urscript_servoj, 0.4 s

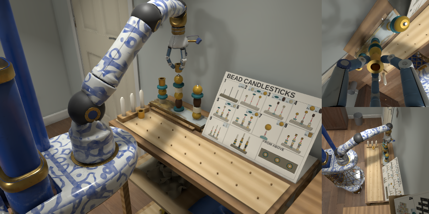R joints 10 42 42 67 -27 81 -162, 597 126 268, 0 0 -100, -98 -20 0, 29, tips 0 -22 146, 20 11 146, -20 11 146. Torso joints 502. Base. Camera -252 -702 688, 58 66 -47, 74 -67 -4
servoj([0.1686, 0.7244, 0.7395, 1.1620, -0.4735, 1.4170, -2.8341])
rq_move(202)
set_thumb([0.000, -0.022, 0.146])
set_index([0.020, 0.011, 0.146])
set_middle([-0.020, 0.011, 0.146])
set_torso([0.502])
set_base([0.000, 0.000, 0.0000])

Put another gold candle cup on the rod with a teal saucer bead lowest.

servoj([0.1702, 0.7295, 0.7367, 1.1781, -0.4764, 1.3973, -2.8294])
rq_move(229)
set_thumb([0.000, -0.015, 0.144])
set_index([0.010, 0.007, 0.142])
set_middle([-0.010, 0.004, 0.141])
